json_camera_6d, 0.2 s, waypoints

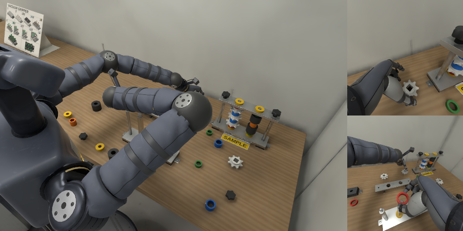R -140 -34 924, -21 32 92, 93 -24 29, 20, tips 15 22 124, 15 69 125, 6 45 62, -10 43 56, -22 42 51. L 141 -64 1190, 36 83 43, -53 56 -64, 61, tips 15 5 124, 15 -98 125, 6 -44 74, -10 -40 66, -21 -39 59. Camera 849, 4 -73 -69
{"right": {"position": [-0.140, -0.034, 0.924], "rotation": [-0.311, -0.919, 0.243, 0.926, -0.235, 0.295], "gripper": 0.020, "thumb": [0.015, 0.022, 0.124], "index": [0.015, 0.069, 0.125], "middle": [0.006, 0.045, 0.062], "ring": [-0.010, 0.043, 0.056], "little": [-0.022, 0.042, 0.051]}, "left": {"position": [0.141, -0.064, 1.190], "rotation": [0.769, 0.003, -0.639, -0.531, 0.559, -0.636], "gripper": 0.061, "thumb": [0.015, 0.005, 0.124], "index": [0.015, -0.098, 0.125], "middle": [0.006, -0.044, 0.074], "ring": [-0.010, -0.040, 0.066], "little": [-0.021, -0.039, 0.059]}}

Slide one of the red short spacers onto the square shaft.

{"right": {"position": [-0.140, -0.034, 0.924], "rotation": [-0.311, -0.919, 0.243, 0.926, -0.235, 0.295], "gripper": 0.005, "thumb": [0.016, 0.031, 0.122], "index": [0.016, 0.059, 0.123], "middle": [0.006, 0.045, 0.063], "ring": [-0.011, 0.043, 0.056], "little": [-0.021, 0.041, 0.051]}, "left": {"position": [0.143, -0.043, 1.208], "rotation": [0.798, -0.046, -0.601, -0.465, 0.588, -0.662], "gripper": 0.061, "thumb": [0.015, 0.005, 0.124], "index": [0.015, -0.099, 0.125], "middle": [0.006, -0.044, 0.074], "ring": [-0.010, -0.040, 0.065], "little": [-0.021, -0.039, 0.059]}}
